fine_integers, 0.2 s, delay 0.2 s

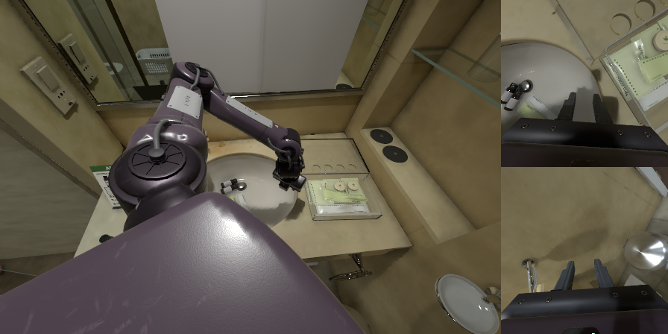R 297 -256 887, 77 -28 -58, -61 -4 -79, 36. L 444 317 857, 32 12 -94, 36 -93 0, 31. Base. Head 57 52. Camera 93 64 1495, 33 51 -79, 84 -55 0
29708,-25593,88691,-16462,18301,-11308,3577,44415,31690,85674,-29829,-5564,-5246,3097,0,0,0,9931,9094

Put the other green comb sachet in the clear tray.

29715,-25599,88689,-16458,18305,-11301,3577,39206,35963,80555,-28268,-9760,-4535,3097,6,0,-5,9926,9094
